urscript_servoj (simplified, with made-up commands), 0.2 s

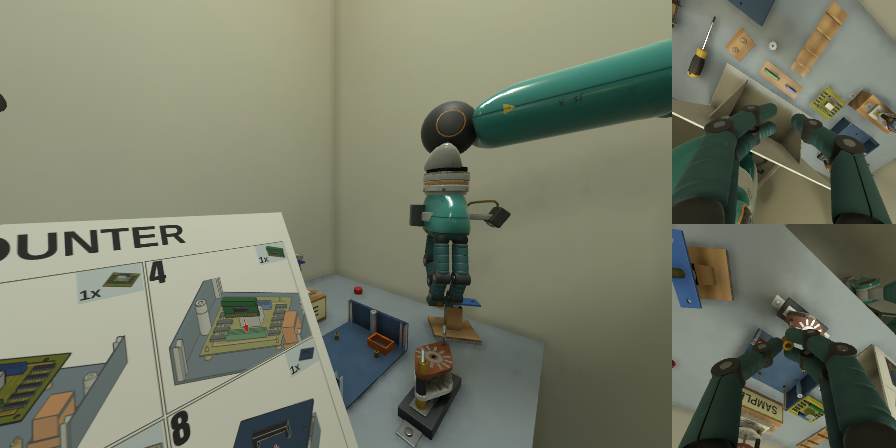R joints 88 73 -78 104 -84 81 73, 459 -269 139, 1 1 -100, -92 39 -1, 1, tips 0 -9 145, 12 10 146, -12 7 147. L joints 110 72 -73 105 -67 99 28, 418 212 317, -1 0 -100, 86 -51 -1, 16, tips 0 17 146, 12 -16 147, -12 -16 146. Torso joints 480. Base. Camera 196 -27 278, 95 -29 -11, -29 -96 0
right: servoj([1.5372, 1.2776, -1.3556, 1.8237, -1.4674, 1.4189, 1.2679])
right: rq_move(254)
right: set_thumb([0.000, -0.009, 0.145])
right: set_index([0.012, 0.010, 0.146])
right: set_middle([-0.012, 0.007, 0.147])
left: servoj([1.9195, 1.2580, -1.2826, 1.8285, -1.1611, 1.7269, 0.4897])
left: rq_move(224)
left: set_thumb([0.000, 0.017, 0.146])
left: set_index([0.012, -0.016, 0.147])
left: set_middle([-0.012, -0.016, 0.146])
set_torso([0.480])
set_base([0.000, 0.000, 0.0000])

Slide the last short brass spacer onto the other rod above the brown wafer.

right: servoj([1.5394, 1.2747, -1.3797, 1.8696, -1.4780, 1.3913, 1.1565])
right: rq_move(255)
right: set_thumb([0.000, -0.005, 0.144])
right: set_index([0.012, 0.007, 0.145])
right: set_middle([-0.012, 0.003, 0.145])
left: servoj([1.9250, 1.2599, -1.2800, 1.8309, -1.1597, 1.7296, 0.4928])
set_torso([0.479])
